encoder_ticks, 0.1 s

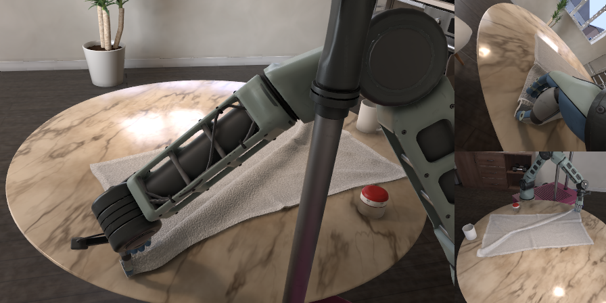R joints -95 31 26 105 -64 56 116, 92 549 763, 0 -1 -100, 74 67 0, 39, tips 13 14 105, 18 65 105, 4 65 105, -10 65 102, -23 67 92. Camera -310 122 1337, 75 43 -50, 52 -85 5
971,2403,2339,3240,1322,2687,3367,39,13,14,105,18,65,105,4,65,105,-10,65,102,-23,67,92

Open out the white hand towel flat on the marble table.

974,2392,2343,3236,1331,2694,3353,38,13,14,105,18,65,105,4,66,105,-10,65,102,-23,67,92
